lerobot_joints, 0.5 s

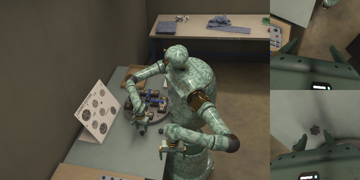R joints 87 6 -94 96 -134 104 14, 403 42 882, -1 0 -100, 70 -71 -1, 56. L joints 132 94 -107 121 -133 133 -131, 341 451 1045, 0 0 -100, -94 34 0, 110. Torso joints 302. Base. Camera 656 1178 2126, -16 -78 -61, -96 27 -9
{"right_j1.pos": 87.4, "right_j2.pos": 5.9, "right_j3.pos": -94.3, "right_j4.pos": 95.9, "right_j5.pos": -133.7, "right_j6.pos": 103.7, "right_j7.pos": 14.0, "right_grip.pos": 51, "left_j1.pos": 132.2, "left_j2.pos": 94.5, "left_j3.pos": -107.4, "left_j4.pos": 121.3, "left_j5.pos": -132.6, "left_j6.pos": 132.6, "left_j7.pos": -130.9, "left_grip.pos": 100, "t1.pos": 302.0, "forward.pos": 0.0, "left.pos": 0.0, "turn_left.pos": 0.0}

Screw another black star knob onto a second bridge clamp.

{"right_j1.pos": 83.5, "right_j2.pos": 5.4, "right_j3.pos": -96.8, "right_j4.pos": 93.6, "right_j5.pos": -136.0, "right_j6.pos": 99.9, "right_j7.pos": 14.8, "right_grip.pos": 51, "left_j1.pos": 132.2, "left_j2.pos": 94.5, "left_j3.pos": -107.4, "left_j4.pos": 121.3, "left_j5.pos": -132.6, "left_j6.pos": 132.6, "left_j7.pos": -130.9, "left_grip.pos": 100, "t1.pos": 302.2, "forward.pos": 0.0, "left.pos": 0.0, "turn_left.pos": 0.0}
